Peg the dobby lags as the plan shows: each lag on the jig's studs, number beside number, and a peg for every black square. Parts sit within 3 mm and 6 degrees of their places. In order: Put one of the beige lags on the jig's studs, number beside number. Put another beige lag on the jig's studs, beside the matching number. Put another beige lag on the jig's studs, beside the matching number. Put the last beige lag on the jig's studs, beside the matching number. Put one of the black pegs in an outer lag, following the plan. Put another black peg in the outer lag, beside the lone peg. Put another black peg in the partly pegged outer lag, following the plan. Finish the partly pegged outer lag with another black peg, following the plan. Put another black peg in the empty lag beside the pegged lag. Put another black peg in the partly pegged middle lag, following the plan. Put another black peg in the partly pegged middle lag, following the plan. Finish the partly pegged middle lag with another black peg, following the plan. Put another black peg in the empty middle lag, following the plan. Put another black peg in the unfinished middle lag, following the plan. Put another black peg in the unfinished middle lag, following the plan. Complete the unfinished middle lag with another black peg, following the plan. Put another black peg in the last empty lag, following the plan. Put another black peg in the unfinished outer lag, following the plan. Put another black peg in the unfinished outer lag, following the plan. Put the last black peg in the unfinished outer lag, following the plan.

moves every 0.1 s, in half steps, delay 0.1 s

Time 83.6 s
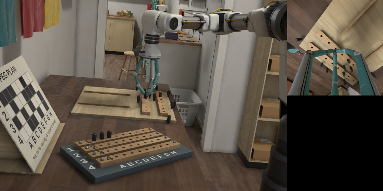C515 R509590593500600500474500596008t500489699i509505699m490505699e586518642

R482468382501494498500e421508470
R480484365500494500500
R478492356500494500500
R478496353500494500500
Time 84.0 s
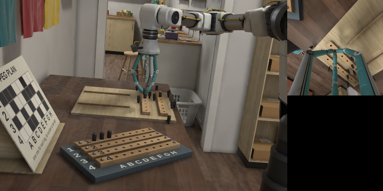C515 R506586574500600500471500596008t500489699i509505699m490505699e573520636

R478498353500494500500
R478498353500494500500
R479496351499494502500
R479496351499494502500
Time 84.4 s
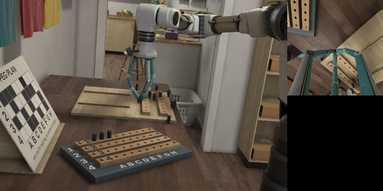C515 R502587551500600500468500595008t500489699i509505699m490505699e556524624

R479498351499494502500e409514407
R480498354500494500500e413510402
R478498353499492502500e416506395
R480500357
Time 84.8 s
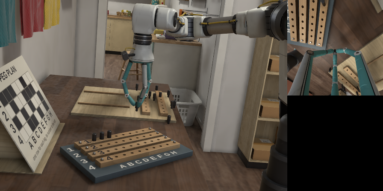C515 R499587529500600500464500593008t500489699i509505699m490505699e542526608

R482502364499494502500
R486510386
R489520417
R493526449
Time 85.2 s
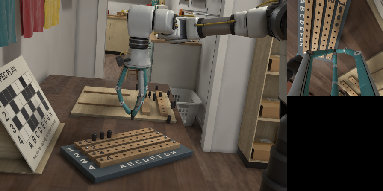C515 R497588510500600500462500593008t500489699i509505699m490505699e533528593

R498526475
R501520490
R504514495
R503508497
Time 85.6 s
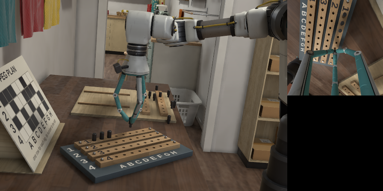C515 R496592507500600500462500593008t500489699i509505699m490505699e532530591

hold
hold
hold
R501504498
R503508500
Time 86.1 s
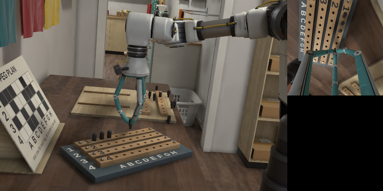C515 R496593507500600499462500593008t500489699i509505699m490505699e532530591

R503514500
R504516498i493495497
R503518497
R503520497
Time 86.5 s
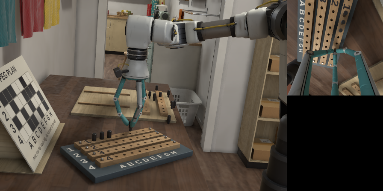C515 R496595507500600499462500593009t500489699i509505699m490505699e533532591

R501522498
R501522498t500504499i494497498m506496498
R503516500t500501499i498499499m502499499
Rt500499500i501500500m499500500
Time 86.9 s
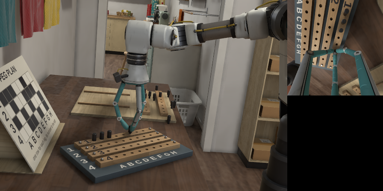C515 R496599507500600499462501593009t500488699i509505699m490505699e533534591

Rt500499500i501501500m499501500
Rt500498500i502501500m498501500
Rt500498500i502501500m498501500
Rt500497500i502501500m498501500
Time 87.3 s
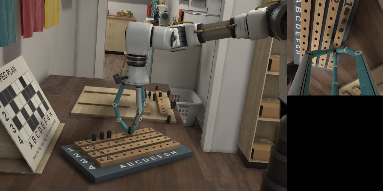C515 R496599507500600499462500593014t500486699i511506699m488506699e533534591

Ri503502500m498502500
hold
Rt500499501
Ri501501500m499500500
Rm499500500
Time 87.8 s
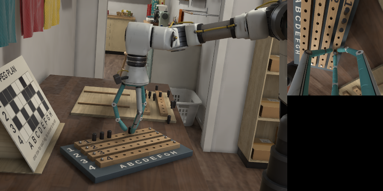C515 R496599507500600499462500593021t500483700i515508699m485508699e533534591

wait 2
R503482497
R501466498
R501452511500498500500
R504452532e507470529
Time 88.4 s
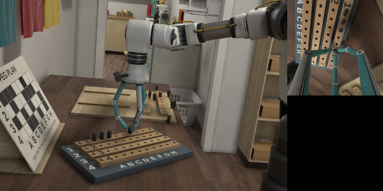C515 R496596507500600499462500592021t500483700i515508699m485508699e533532591

R506462568501496498500e523472559
R508476601501494498500e544476584
R512486628500490500500e562482603
R512492644500488500500e576484612
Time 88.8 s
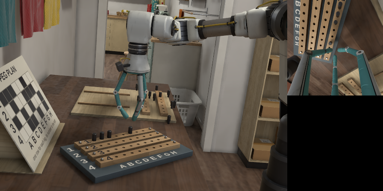C515 R497591521500600500459500591021t500483700i515508699m485508699e538528602

R514496651500488500500e586482612
R512496652501488498500
R511496654503488500500
R512498652503488500500
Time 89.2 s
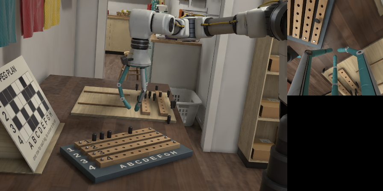C515 R498591544500600499453500588021t500483700i515508699m485508699e551525619

R514498654500488500500
R514498654500488500500
R513498655500488500500
R511498654503488500500
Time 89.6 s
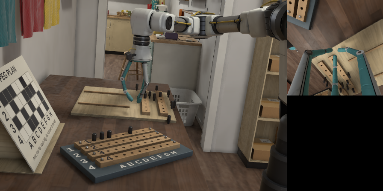C515 R499591569500600499447501585021t500483700i515508699m485508699e566523632

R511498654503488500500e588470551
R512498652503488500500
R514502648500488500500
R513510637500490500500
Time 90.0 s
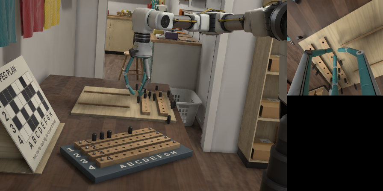C515 R500591593500600500442500581021t500483700i515508699m485508699e580518639

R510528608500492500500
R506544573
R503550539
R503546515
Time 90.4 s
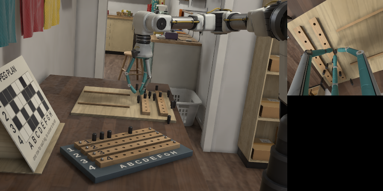C515 R501597607500600499439501579021t500483700i515508699m485508699e586518642

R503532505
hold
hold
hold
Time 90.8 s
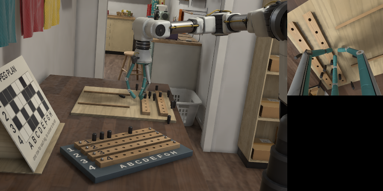C515 R501601608500600500439500579021t500483700i515508699m485508699e586519642

hold
hold
R503480497
R501464498500498500500t500498500i502501500m498501500
R498450499502490501500
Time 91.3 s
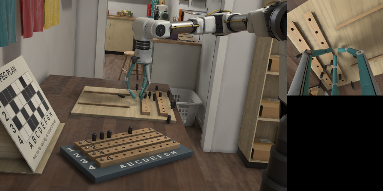C515 R501600608500600500439500579022t500483700i515508699m485508699e587519642

R500450500505480504500
R497458500506468505500
R499468502508458506500
R497478500509452508500
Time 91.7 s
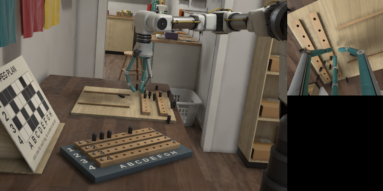C515 R501593609498600502429497570025t500481700i517509699m483509699e587517643

R496484502509450508500
R495486503510448506500
R495488503510448506500e510492503
R495488503513448506500e506490502
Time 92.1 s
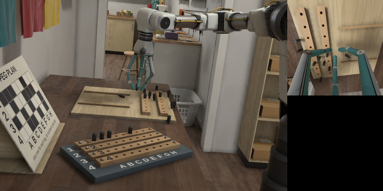C515 R499591610493600506413491548025t500481700i517509699m483509699e589517643

R495490506513450506500
R495490506515450504500
R493492505515450504500
R493492505515448504500
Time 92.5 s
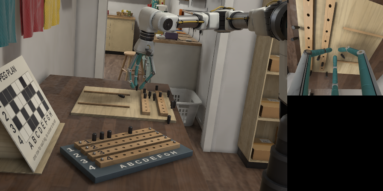C515 R498590611488599510403486522025t500481700i517509699m483509699e590515643

R492494506516448503500
R492494506516448503500
R492496506517450501500
R492496506517450501500
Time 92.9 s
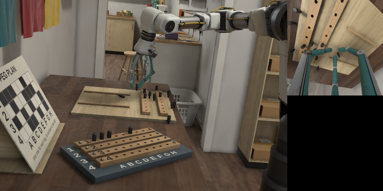C515 R496589613483597514402483493025t500481700i517509699m483509699e590516644

R492496506518450500500
R492496506518450500500
R492496506518450500500
R492496506518452500500
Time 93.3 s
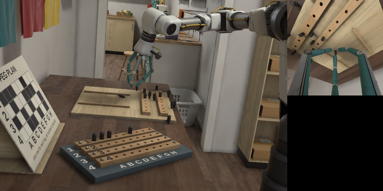C515 R494589614478596518407485465025t500481700i517509699m483509699e591516644

R492496506520452498500
R492498506521452500500
R492500506523452498500
R492500506523452498500
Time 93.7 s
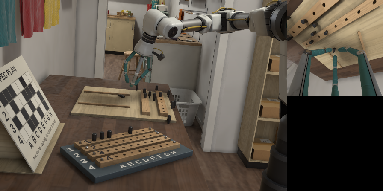C515 R492589616473594522420491441025t500481700i517509699m483509699e592516644

R492500506524452497500
R492500506524452497500
R493502505524452497500
R493502505525452495500
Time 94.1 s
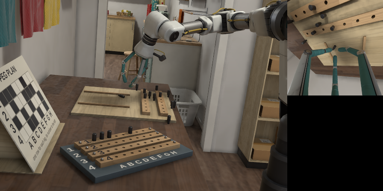C515 R490589617468591526437501422025t500481700i517509699m483509699e592517644

R493502505525454495500
R493502505525454495500
R493504505526454494500e504498501
R493506505526454494500e504496501
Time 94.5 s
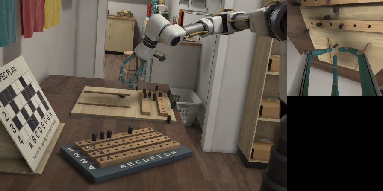C515 R489590619464588530459514410025t500481700i517509699m483509699e593517644

R493506505528454492500
R493508505528456492500
R495508503528456492500
R496510505528456492500
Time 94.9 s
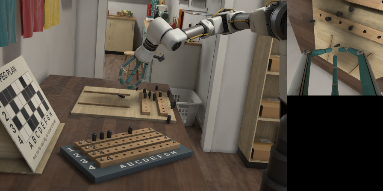C515 R487591620460585534482529406025t500481700i517509699m483509699e593517644

R496510502529456491500
R497512503531458492500
R496512502532458490500
R497512500532458490500
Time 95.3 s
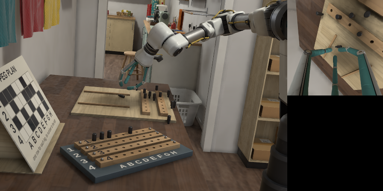C515 R486593621456582537506544410025t500481700i517509699m483509699e593518644

R499512502532458490500
R500512500532460490500
R500512500533460489500
R500514500533460489500
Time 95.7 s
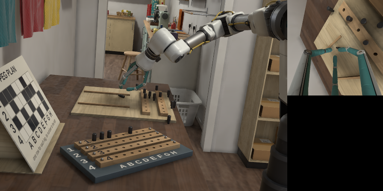C515 R485595622451578540527557423025t500481700i517509699m483509699e593519644

R498514499534460487500
R501514498534462487500
R503514497533464486500
R503518497529468488500
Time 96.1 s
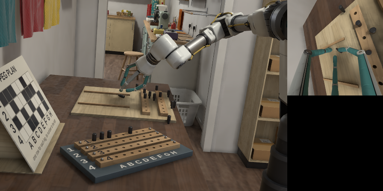C515 R485598622448573544546567442025t500481700i517509699m483509699e592521644

R501524498523474491500
R501526498
R501526498
R501522498
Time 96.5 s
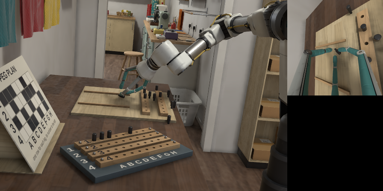C515 R485602622446571545554570454025t500481700i517509699m483509699e592522643

R503518497
R501512498
hold
hold
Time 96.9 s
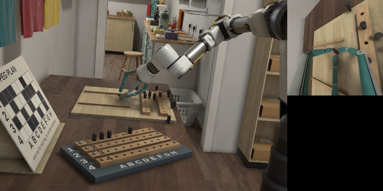C515 R485605622446571545554571455025t500481700i517509699m483509699e591523643

hold
hold
R499498502
R497498503t500504500i498499500m503499500
R497500503t500505500i496498500m504498500
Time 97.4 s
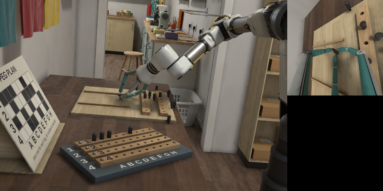C515 R484605622446571545554571455024t500482700i516509699m484509699e591523643

R500500500i496498500m504498500
R504502498t500505498i494497498m505497498
R505502497t500501500i499500500m501499500
hold
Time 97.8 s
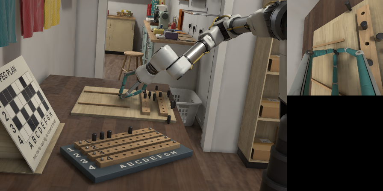C515 R484605623446571545554571455013t500488699i512506699m488506699e591523643

Rt500503499i496498499m505498499
Rt500507497i492496497m508496497
hold
Rt500504499m508497497
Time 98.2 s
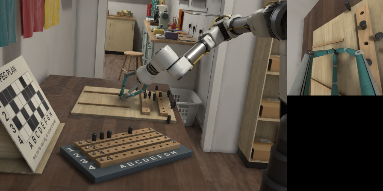C515 R484606623446571545554571455009t500491697i511505698m489504698e591524643

Ri492498498
R503488497
R503474497
R501446496e506476505
R501418493t500501500m509498498
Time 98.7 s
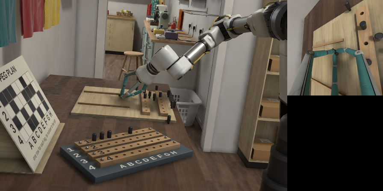C515 R485604623446571545554571454008t500492698i511505699m489504698e592522643

R501402480495500493500
R502404457489500485500
R502420426481500476500i491498497
R502446392475500468500
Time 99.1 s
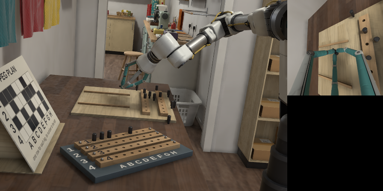C515 R485591619448574543557567452008t500492698i511505699m489504699e591518644

R505468368469500463500
R506482353467500459500
R506486351465500457500m509499497e400488460
R506490348465500457500
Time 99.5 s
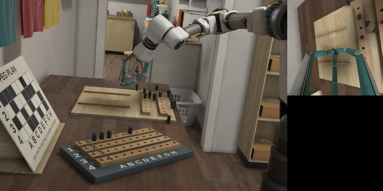C515 R486587599464588530568547443008t500492698i511505699m489504699e577517639

R504490346464500459500
R506492348464500459500
R506494348464500459500
R506494348464500459500
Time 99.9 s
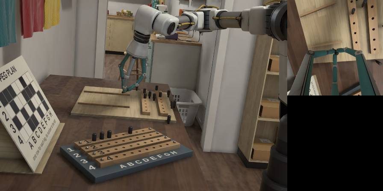C515 R489587575485598512575519437008t500492698i511505699m490505699e562516630

R504496346464500459500
R503496348464500459500i491499498e419506429
R505498349464500459500i490499497
R505498349464500459500
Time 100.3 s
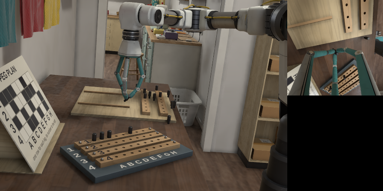C515 R491587550508600494576490436008t500492698i511505699m490505699e548517618

R506498348464500459500m510498497
R506500348464500459500
R506500348464500459500
R506504348464500459500m509499497e444538400
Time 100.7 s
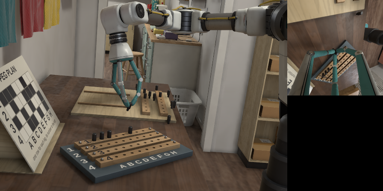C515 R493586526529593476571462440008t500492698i511505699m489505699e538522604

R505506355466500463500
R506514366470500467500m510499497
R506524395478500476500
R506536431
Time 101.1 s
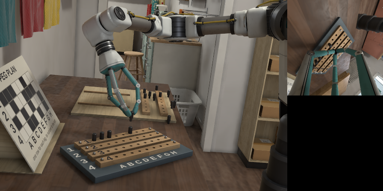C515 R495587503547579461561439449008t500492698i511505699m489505699e531528589

R504538464
R503534484
R502524494
R503514497t500499500
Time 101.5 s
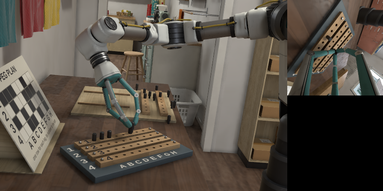C515 R496593496551575458558434452008t500492698i511505699m489505699e530532585

R503508497
hold
Rt500503499i493497497m507496497
hold
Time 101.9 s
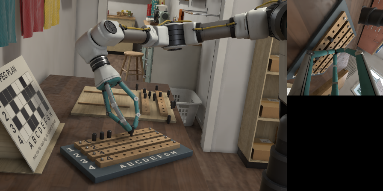C515 R496594496551576458558434452009t500492698i511505699m489505699e530532585

R501498498
Rm508498498
hold
hold
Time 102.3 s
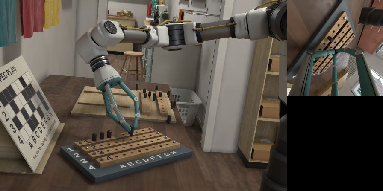C515 R496594496551576458558435452008t500492698i511505698m489504699e530532585

R501504498m509499497
R500510500i492498498
R500514500
R500514500m508498497
